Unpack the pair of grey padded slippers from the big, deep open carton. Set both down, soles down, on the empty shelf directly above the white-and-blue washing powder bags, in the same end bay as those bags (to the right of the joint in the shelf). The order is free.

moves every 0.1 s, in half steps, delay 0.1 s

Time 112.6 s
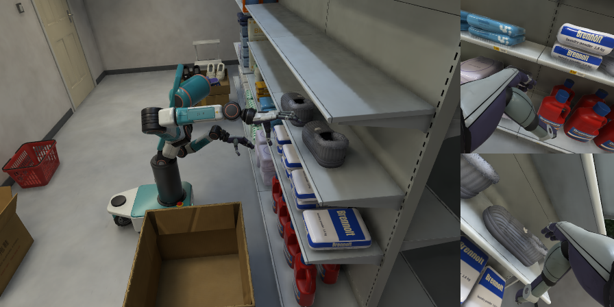C534 R544644498559575469580440508093t515477616i521617610m504619614r488619611l471614589e418631515 L511752637548560436418506443093t515510622i521397619m504395623r487394619l472398598e404772680

R439498495e445514501
R452498496e456510503
R466498499e470510500
R483500498e484508499 L501500501
Re497502500
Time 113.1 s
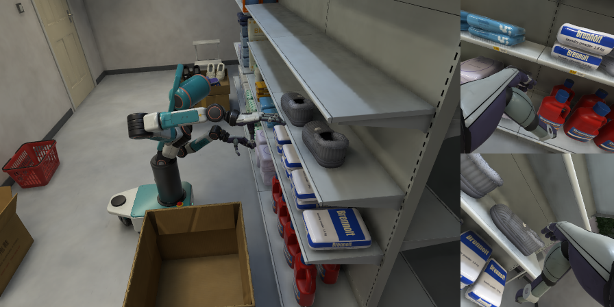C534 R531644497558575468580441508093t515477616i521617610m504619614r488619611l471614589e403636514 L511752637549560437418507443093t515510622i521397619m504395623r487394619l472398598e404772680

R501500501
hold
hold
hold
hold
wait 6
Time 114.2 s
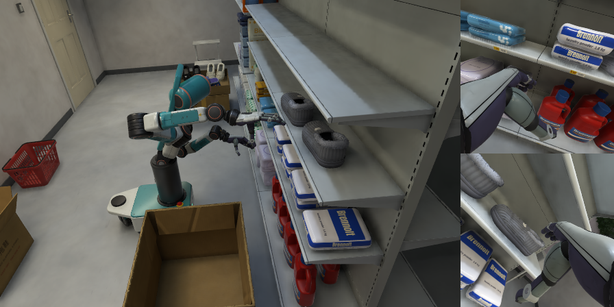C534 R531644497558575468581441508093t515477616i521617610m504619614r488619611l471614589e403636514 L512752637549560437418507443093t515510622i521397619m504395623r487394619l472398598e404772680

hold
hold
hold
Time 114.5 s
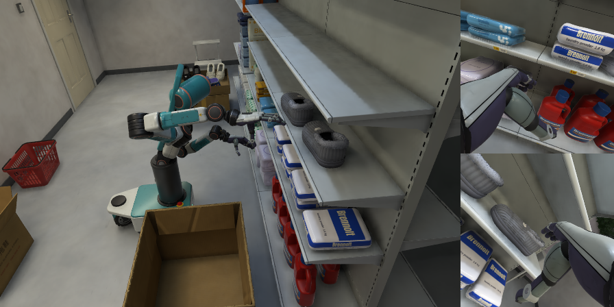C534 R531644497558575468581441508093t515477616i521617610m504619614r488619611l471614589e403636514 L512752637549560437418506443093t515510622i521397619m504395623r487394619l472398598e404772680

L499498499
hold
hold
hold
hold
hold
hold
R499500501
hold
hold
R500498500
done
